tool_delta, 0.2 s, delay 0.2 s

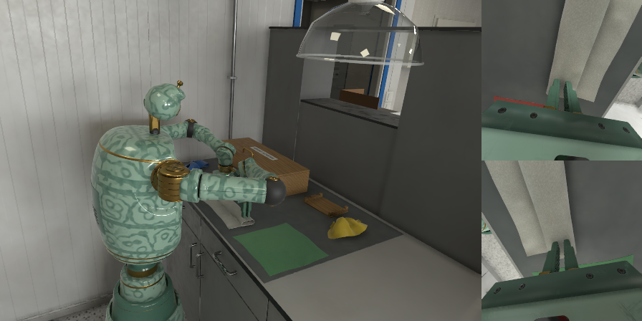R 56 705 1266, 0 100 -1, 87 0 48, 10. L -42 705 1454, 0 100 0, -87 0 -49, 10. Base. Camera 1644, 2 34 94, 100 -5 0

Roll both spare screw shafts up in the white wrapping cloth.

R500487501500500500501 L500513501500500500501 B500500500
